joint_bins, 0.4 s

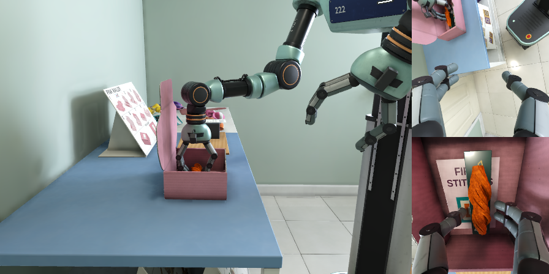R joints 18 -2 69 -2 -87 27, 510 -224 42, 0 0 -100, 89 -45 0, 49, tips 0 -34 146, 12 32 147, -12 33 147. L joints 0 34 117 64 -93 -24, 435 234 255, 16 -51 -85, -66 59 -47, 79, tips 0 48 145, 12 -48 146, -12 -48 146. Torso joints 852. Base. Camera 866 616 373, -41 -88 -24, -91 42 0

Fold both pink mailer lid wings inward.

114 131 182 144 95 128 80 128 132 128 128 123 128 128 123 128 128 128 128 128 128 128 160 128 128 128 128 128 128 128 128 128 128 128 128 128
